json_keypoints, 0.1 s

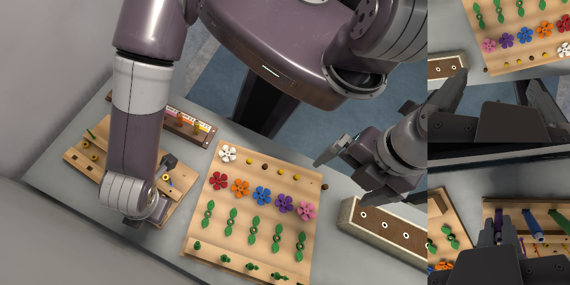R 497 76 84, -1 -1 -100, 40 -92 0, 14. L 208 313 246, 0 0 -100, 0 -100 0, 94. Base. Camera 499 199 663, -36 -23 -91, -70 71 10
{"right": {"points": [498.6, 76.6, 203.5, 490.4, 91.6, 83.5, 504.1, 60.0, 83.5]}, "left": {"points": [208.8, 312.7, 366.1, 208.5, 256.3, 245.8, 208.4, 370.3, 246.4]}, "base": [0.0, 0.0, 0.000]}

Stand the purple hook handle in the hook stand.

{"right": {"points": [498.8, 76.1, 208.5, 493.4, 84.7, 88.6, 501.4, 66.3, 88.5]}, "left": {"points": [208.5, 312.4, 366.2, 208.4, 256.1, 245.8, 208.3, 370.1, 246.5]}, "base": [-0.2, -0.2, 0.000]}
